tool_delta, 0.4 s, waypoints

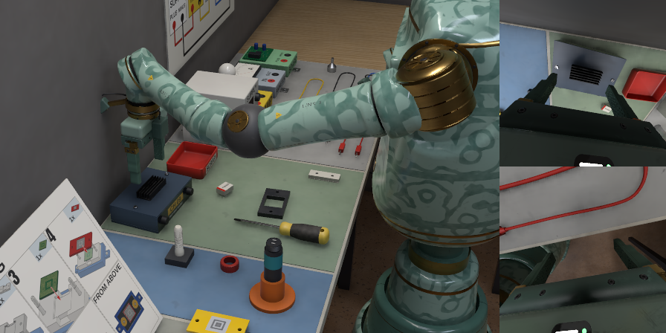R 362 908 1618, 0 100 0, 27 0 96, 110. L -205 791 1288, 0 100 -1, 36 1 93, 92. Base. Camera 900, 0 52 85, 100 -1 0

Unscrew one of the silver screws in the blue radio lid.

R500500500 L500506510500500501500 B500500500
